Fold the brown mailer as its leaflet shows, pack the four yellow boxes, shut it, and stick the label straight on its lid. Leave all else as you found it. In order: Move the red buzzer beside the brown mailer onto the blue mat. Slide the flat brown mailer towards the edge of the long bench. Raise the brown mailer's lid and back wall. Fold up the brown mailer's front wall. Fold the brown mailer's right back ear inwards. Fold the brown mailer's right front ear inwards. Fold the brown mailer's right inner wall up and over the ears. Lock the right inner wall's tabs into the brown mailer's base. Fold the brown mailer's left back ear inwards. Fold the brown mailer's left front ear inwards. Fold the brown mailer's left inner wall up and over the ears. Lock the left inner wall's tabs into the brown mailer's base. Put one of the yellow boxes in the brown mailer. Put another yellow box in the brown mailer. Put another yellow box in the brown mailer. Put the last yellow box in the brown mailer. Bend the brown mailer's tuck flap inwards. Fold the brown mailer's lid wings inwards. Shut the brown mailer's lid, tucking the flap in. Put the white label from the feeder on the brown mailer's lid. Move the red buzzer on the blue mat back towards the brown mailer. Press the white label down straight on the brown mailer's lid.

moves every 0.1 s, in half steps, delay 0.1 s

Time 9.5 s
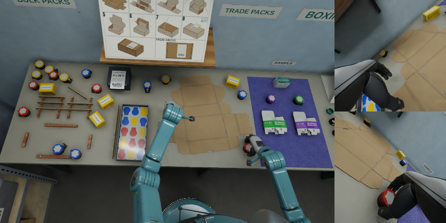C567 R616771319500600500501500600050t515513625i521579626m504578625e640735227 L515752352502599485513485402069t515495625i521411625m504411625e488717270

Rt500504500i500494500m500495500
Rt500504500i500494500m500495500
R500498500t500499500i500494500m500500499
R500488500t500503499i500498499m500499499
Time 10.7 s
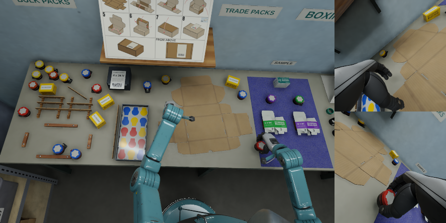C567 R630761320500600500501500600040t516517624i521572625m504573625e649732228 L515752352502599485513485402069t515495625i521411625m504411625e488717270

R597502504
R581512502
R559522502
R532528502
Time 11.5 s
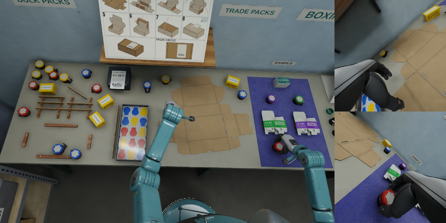C567 R654767320500600500501500600040t516517624i521572625m504573625e660727225 L515752352502599485513485402069t515495625i521411625m504411625e488717270

hold
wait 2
R499506502t501521496i500487497m500492498
R499514502t502534490i500479494m501488496
R500518500t503539487i499475492m501486496
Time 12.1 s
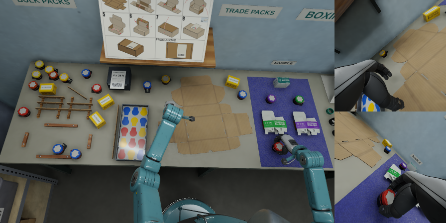C567 R654768321500600500501500600039t516517624i521571625m504572625e659727225 L515752352502599485513485402069t515495625i521411625m504411625e488717270

R501516498t502530492i499481495m500490497
R500510500t501510499i499494499m500496499
Rt500499500i500501500m500501500
Rt500498500i500501500
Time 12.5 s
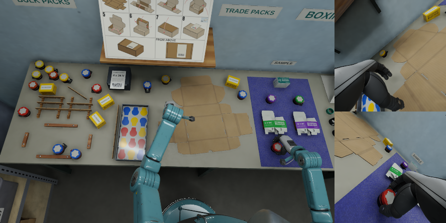C567 R654771321500600500501500600040t515517625i521572625m504573625e659727225 L515752352502599485513485402069t515495625i521411625m504411625e488717270

Rt500498500i500502500m500502500
Rt500498500i500502500m500502500
Rt500495500i500507500m500507500
Rt500490500i500512500m500512500
Rt500490500i500513500m500513500
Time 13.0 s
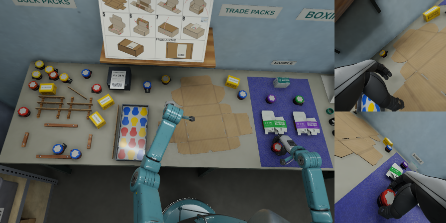C567 R654771321500600500501500600048t515513625i521576626m504577625e659727225 L515752352502599485513485402069t515495625i521411625m504411625e488717270

Rt500494500
hold
hold
hold
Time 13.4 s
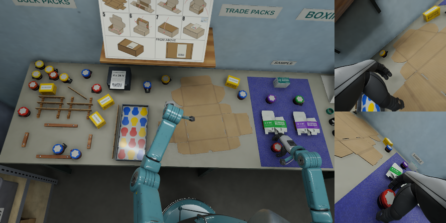C567 R654771321500600500501500600070t515504625i521589626m504589625e659727225 L515752352502599485513485402069t515495625i521411625m504411625e488717270

hold
R500498500
R500486500
R499470502
R490446509500498500500
R477434521497496501500
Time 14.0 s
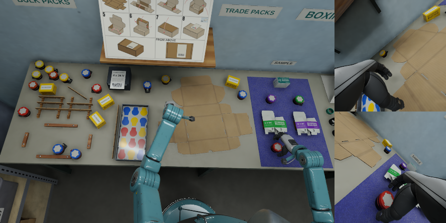C567 R653766321500600500501500600070t515504625i521589626m504589625e659727225 L515752352502599485513485402069t515495625i521411625m504411625e488717270

R452454543496496500500
R431482565492494499500
R420496576492494499500
R419496578492494499500
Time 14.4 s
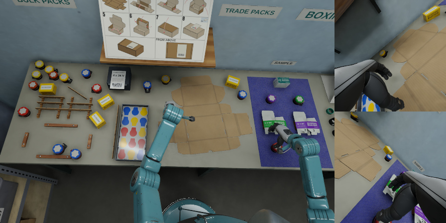C567 R643758331500600496497504600070t515504625i521589626m504589625e657726237 L515752352502599485513485402069t515495625i521411625m504411625e489717270

R420498576494494500500
R420498576494492500500 L500502500
R419498573493492501500 L502510501
R421498574494492500500 L503520499e496498500
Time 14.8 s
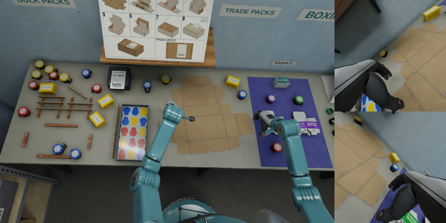C567 R626758347501599490492510599070t515504625i521589626m504589625e645722256 L515752352502599485513485402069t515495625i521411625m504411625e489717270

R421500574494494500500 L504534500497500501500e489498500
R428504568494494500500 L502546501e494502498
R448526548496496500500 L502554501e503508493
R472546527 L503552499e506508491
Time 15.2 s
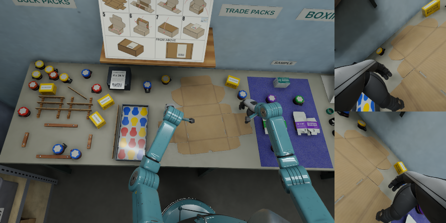C567 R610758362502599485488515598070t515504625i521589626m504589625e630711274 L516760352502599484513484402069t515495625i521411625m504411625e488717270

R490552509500500500500 L503540499
R499540504 L500528500
R500522500 L500514500
hold
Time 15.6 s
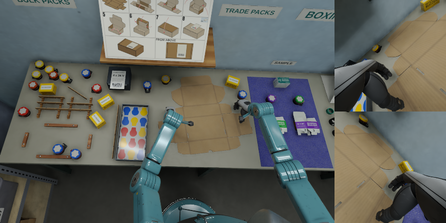C567 R608768364502599484487516598070t515504625i521589626m504589625e624707278 L516768352502599484513484402069t515495625i521411625m504411625e489719269

L500500500
hold
hold
R500504500 L500502500
R500508500 L500506500
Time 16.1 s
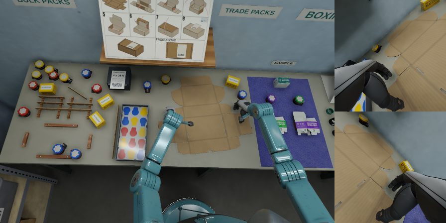C567 R608768364502599484487516598070t515504625i521589626m504589625e624707278 L516768352502599484513484402069t515495625i521411625m504411625e489719269

R500510500 L500512500
R500512500 L500512500
R500512500 L500512500
R500512500 L500512500
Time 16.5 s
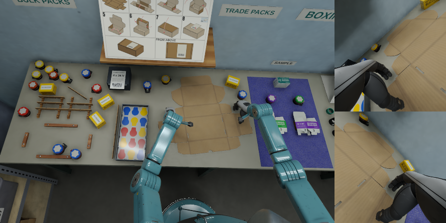C567 R608770364502599484487516598070t515504625i521589626m504589625e624707278 L516770352502599484513484402069t515495625i521411625m504411625e489719269

R500512500 L501512498
R500512500 L502512501
R500510500 L502512501
R500510500 L500512500
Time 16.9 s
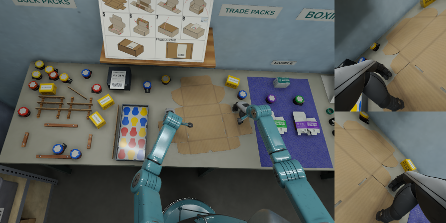C567 R608772364502599484487516598070t515504625i521589626m504589625e623706278 L516772352502599484513484402069t515495625i521411625m504411625e490719268

R500500500 L500500500
Ri500502500 Li500499500
hold
hold
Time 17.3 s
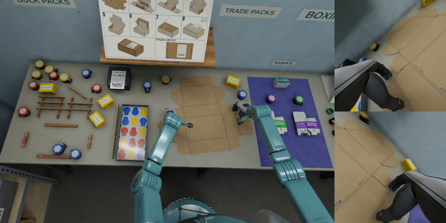C567 R608772364502599485487516598069t515504625i521588626m504589625e623707278 L516772352502599484513484402069t515495625i521411625m504411625e490719268

hold
Ri499501500
hold
R496502494 L502502494
R495502485 L506502490
R498502473 L507502483
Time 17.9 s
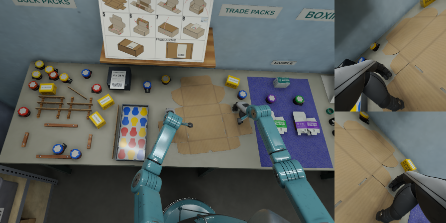C567 R608772363502599485487516598070t515504625i521590626m504589625e623707278 L516772352502599484513484402070t515495625i521411625m504411625e490719268

R501502464500502500500i501499500 L506502479501502498500
R503502456 L505502472
R503502449498504499500i501498500 L503502465500504500500
R504502448498504499500e529538455 L501502460
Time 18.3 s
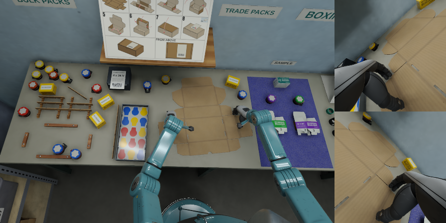C567 R608773357502599485488515598070t515504625i521590625m504589625e627716270 L518772347502599485512485402070t515495625i521410625m504410625e488722265

R504502448500504500500i500498500e530532456 L501502460500504500500
R502502447500504500500e526528457 L501502460498504499500m499500500
R501502449497504501500e519526458 L501502460498506499500
R503502449497504501500 L501502460
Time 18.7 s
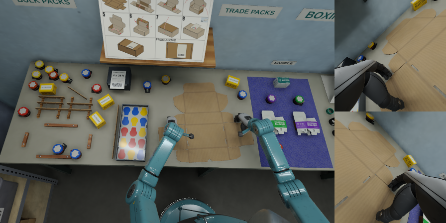C567 R608773346502599485491515599070t515504625i521589625m504590625e633723260 L518773339502599485509485402070t515495625i521410625m504410625e484726258

R503502449498504499500 L501502460497504501500
R504502448498504499500 L502502458497504501500
R504502448498504499500 L502502458498504499500i500501501m501501501
R503502449498504499500i499500500 L501502460500504500500
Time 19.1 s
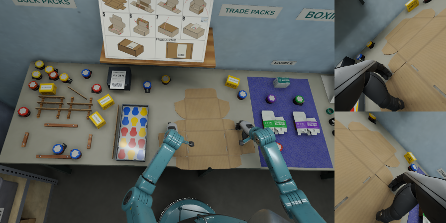C567 R608773335501599485494515599070t515504625i521589625m504590625e636728251 L518772330501599485506485401070t515495625i521410625m503410625e481728252

R503502449500504500500m501499501 L501502460500504500500
R503502449500504500500 L501502460498506499500i500501500
R503502449497504501500 L501502460m500501500
R503502449497504501500m500499500 L503502460498504499500
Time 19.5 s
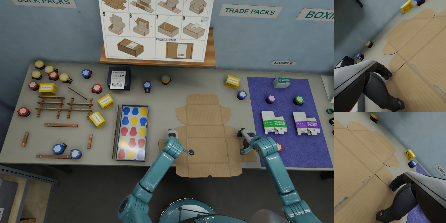C567 R609772324501599486497514599070t515504625i520589625m505590626e639732242 L519772322501599485502485401070t515495625i521411626m504410626e478730245

R503502449498506499500i501500500 L503502460497504501500
R501502453 L501502466497504501500
R501502464 L502502473
R502502479 L501502486500502500500i500500499
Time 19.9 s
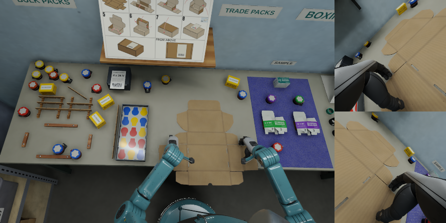C567 R609772314500599485500515599070t515504625i521589625m505589626e641734233 L519772314500599485500485401069t515495625i521411626m504411626e475731240

hold
Rm499501500 Lm500500499
L500502500
hold
R500496500t500495500i500506500m500507500 L500498500t500504499i500496500m500496500
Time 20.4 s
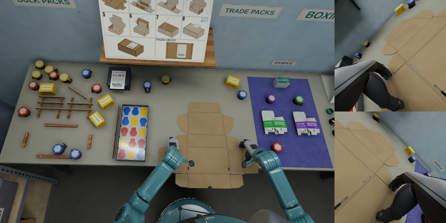C567 R609773311500599485500515599069t515504625i521589625m504589625e642734230 L519773312500599485499485401069t515495625i521411625m504411625e474732238

R499482502500502500500t500489500i500511500m500514499 L499494502t500504500i500495501
R497468503502504505500t500485498i500514499m500518499 L499484502
R489460496506506513500t500489498i500508499m500511499 L499472504i500499500
R480466486508508523500i500506499m500504500 L500460506499500497500i500501500
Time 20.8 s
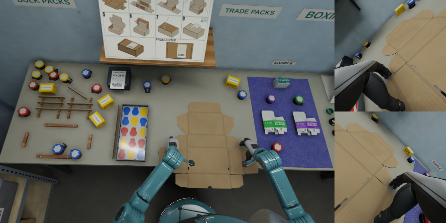C567 R609769311499599485501515599092t515494624i521601625m504602625e642734231 L519771312500599484499484401077t515499625i521406626m504408625e474732238

R473480476512510529500 L498450510500500496500
R470492473513512531500 L496450516499498491500t500497500i500504500m500503501
R469496470515514534500 L496460522500498483500
R469496470515514534500i500499500 L493472527500496478500t500497500m500503500
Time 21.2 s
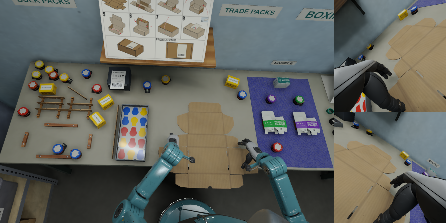C567 R603764307480598494506507600096t515488623i522607624m504606625e641735222 L519762314503599484499484401076t515499625i521408626m504408625e474730242

R469496470515512534500 L493480529501496477500t500494500i500503500m500503499
R471498471515512534500 L493486529501496477500t500500499i500501500m500501500
R471498471515514534500 L493488529501496477500t500496500i500503500m500501500
R469498470515514534500 L491488529501496477500t500502500i500499500m500499500
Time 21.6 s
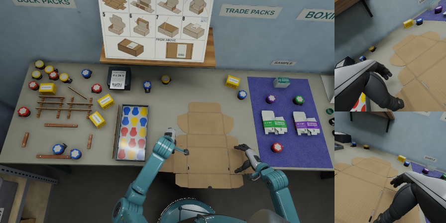C567 R596763302456590507515499599096t515488623i522605624m504606625e637736207 L518757320520597485499485401067t515494625i521412625m504412625e473729243

R469498470515514534500e485488436 L491488527501496477500m500499500
R469500470513512531500e501484442 L491490527500496478500e493494508
R466500471513512531500e499482448 L493490529500496478500
R466502471515512534500 L493488529501496477500
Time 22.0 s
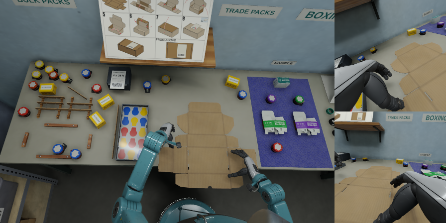C567 R589762296438575521526494596096t515488623i522606624m504606625e634734193 L517754326536592485499485401070t515495625i521411625m504411625e472728245

R468504472515512534500 L493488527501496477500
R473518476512512529500 L493488527501498477500
R481538484508508518500 L493490529501496477500
R490550492504504510500 L493490529501496477500
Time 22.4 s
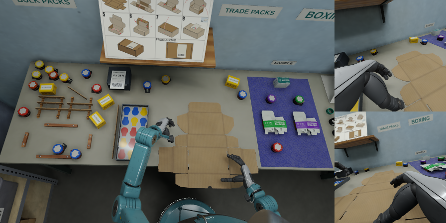C567 R581763291425557534536491593096t515488623i522606624m504606625e632730184 L516751332551585486498485401070t515496625i521411625m504411625e472727247

R497544497 L493490527501496477500
R500532500502500501500 L493490527500496478500
R500524500503500499500 L493490527500496478500
R500516500505500498500 L495488528501496477500
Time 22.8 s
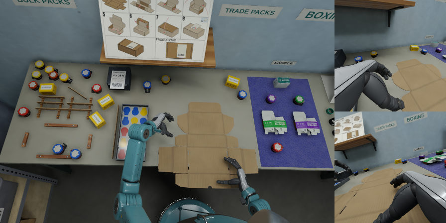C567 R580771290423553537538491592096t515488623i522606624m504606625e633731185 L515749338565575488499485401070t515496625i521411625m504411625e473727250

R501508498507500499500 L493490527501496477500
R501506498512500498500 L493490527501496477500
R500506496518500499500 L493490527501496477500
R500508496523500501500 L495490528500496478500
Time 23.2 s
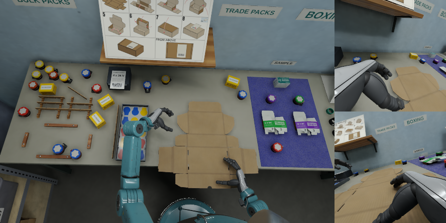C567 R580774290424551540538485591096t516488623i522606624m504606625e634731186 L514746344577563490499485401070t515496625i521411625m504411625e475725254

R500508496525500501500 L493490527500496478500
R500508496525500501500t498500500 L495492524501496481500
R500510496526500500500 L496494520500498483500
R499510497526500500500 L498494516501498487500
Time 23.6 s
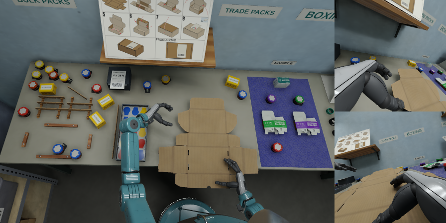C567 R580775289424543548538470587096t516488623i522606624m504606625e637731188 L514744350586550492499486401070t515496625i521411625m504411625e477724258

R499512497524498499500 L497496512499498491500
R501512498523498501500
R500512500523500501500t497500499m499500501
R500512500522500500500
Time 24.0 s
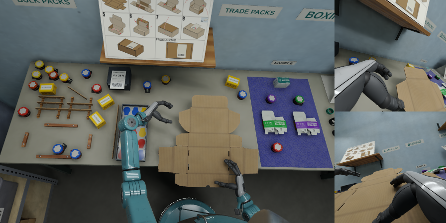C567 R580776289423534555538454580096t517488623i522606624m505607625e637733193 L513743352590544493499485401070t515496625i521411625m504411625e478722260

R497510501515500500500t496500499
R499508502509500499500t496501499
Rt496502500m498499500
Rt496503500
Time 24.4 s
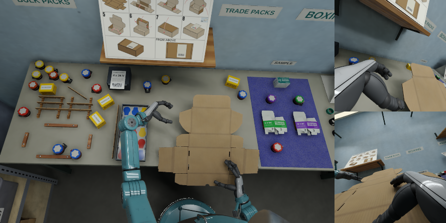C567 R580777288424526559538444574096t516488622i522606624m505608625e635734197 L513743352590544493499485401070t515496625i521411625m504411625e478722260

Rt496504501m497498500
Rt496506501
L499500502
Rm497497501
R500504504t496503500
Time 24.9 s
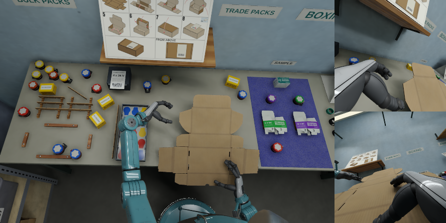C567 R580777288423526559538444574096t516490623i522606624m505608625e635734197 L513743352590544493499485401070t515496625i521411625m504411625e478722260

Rm497496500
Rm497496500
hold
Rm497496501
Rm497495501
hold
hold
Rt495502500m497495501
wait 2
Rm497494501
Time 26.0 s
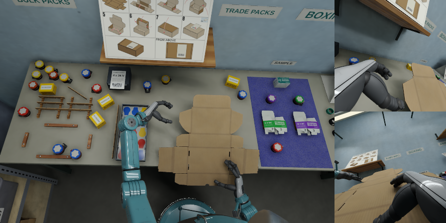C567 R580777289423526559537443573096t516491622i522606624m504607625e636734198 L513743352590544493499485401070t515496625i521411625m504411625e478722260

hold
hold
hold
hold
hold
hold
Rm498494501
hold
hold
Rm498493501
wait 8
Rt495503500
hold
hold
hold
hold
hold
Rm498494501
hold
Rt494502500
hold
hold
hold
hold
Rm498495501
hold
Rt495502500
hold
hold
hold
Rm498496501
hold
hold
L509502506
L521502513
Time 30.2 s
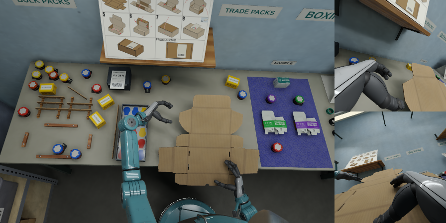C567 R580777288424526559538443573096t515491622i522606624m504606626e635734197 L513743352590544493499485401070t515496625i521411625m504411625e478722260

L543504526
L562506538
L571504537503500499500e533486530
L570502530e523490522
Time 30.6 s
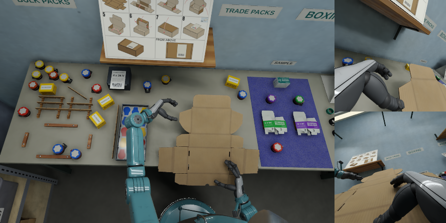C567 R580777288424526559538443573096t515491622i522606624m504606626e635734197 L522743357590544492499485401070t515496625i521411625m504411625e483721265

Rt495502500 L564502517500498500500e523496512
L559500509e520500504
L559500502e514502501
L558502501e516502502
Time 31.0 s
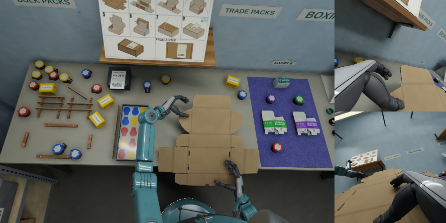C567 R580777288424526559538444573096t515491622i522606624m504606626e635735197 L535743361590543493499486401070t515496625i521411625m504411625e488719268

Rt496502500 L549500500
L539498500
R500506504494500500500 L521496496
R500504504489498500500 L506490490497502501500e487504495
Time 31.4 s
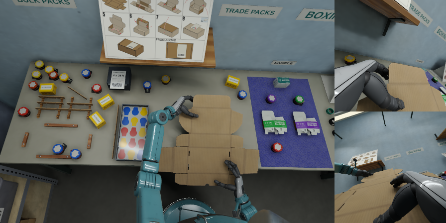C567 R580777288424526559538444573096t516491622i522606624m504606626e635735197 L546743360590543493499486401070t515496625i521411625m504411625e491720268

R500502504482498501500 L499486482e475502492
R500500506474500500500 L499484480497504501500e473502491
R500500506470500501500 L499484480497504503500
R500500506470498501500m497497500 L499484480497504503500
